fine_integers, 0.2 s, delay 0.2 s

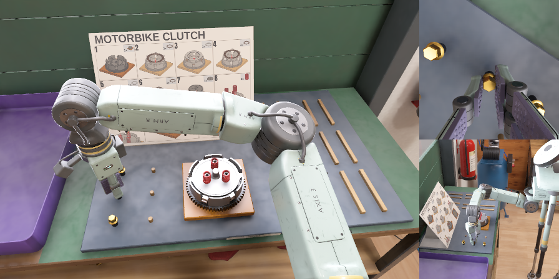R 608 363 51, 0 0 -100, 86 52 0, 13. Camera 225 178 590, 69 -7 -72, -10 -100 0
60762,36255,5084,-15450,-27326,36,1336

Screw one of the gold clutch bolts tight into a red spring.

60705,35137,8755,-12186,-28925,43,931
